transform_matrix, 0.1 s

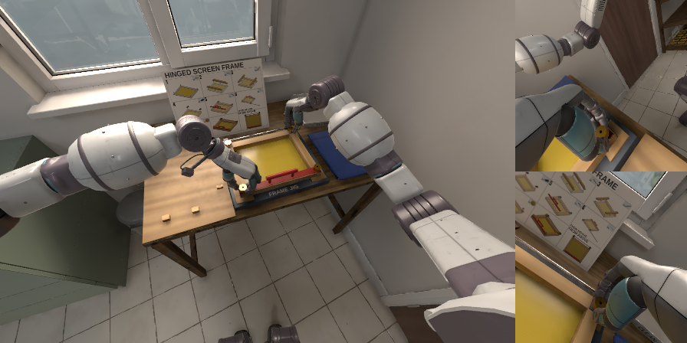R 817 -251 81, -1 0 -100, 97 24 -1, 19, tips 21 38 153, 33 78 154, 9 77 153. L 539 -6 79, 2 -1 -100, 20 98 -1, 19, tips 21 -37 153, 34 -77 155, 9 -77 154. Base. Head -8 54. Camera 185 -10 641, 59 -8 -80, -13 -99 0
right matrix: -0.237 0.971 -0.010 0.817 0.971 0.237 0.002 -0.251 0.004 -0.009 -1.000 0.081; gripper: 0.019; thumb: 0.021 0.038 0.153; index: 0.033 0.078 0.154; middle: 0.009 0.077 0.153
left matrix: -0.979 0.203 0.016 0.539 0.202 0.979 -0.009 -0.006 -0.017 -0.006 -1.000 0.079; gripper: 0.019; thumb: 0.021 -0.037 0.153; index: 0.034 -0.077 0.155; middle: 0.009 -0.077 0.154
base: 0.000 0.000 0.000
head: -0.134 0.935

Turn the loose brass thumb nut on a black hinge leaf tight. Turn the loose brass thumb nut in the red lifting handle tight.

right matrix: 0.143 0.990 -0.003 0.817 0.990 -0.144 -0.006 -0.249 -0.007 -0.002 -1.000 0.081; gripper: 0.004; thumb: 0.022 0.045 0.151; index: 0.033 0.075 0.153; middle: 0.009 0.076 0.153
left matrix: -0.813 0.583 0.003 0.540 0.583 0.813 -0.006 -0.006 -0.006 -0.003 -1.000 0.079; gripper: 0.004; thumb: 0.021 -0.041 0.152; index: 0.034 -0.074 0.154; middle: 0.009 -0.076 0.154
head: -0.133 0.935
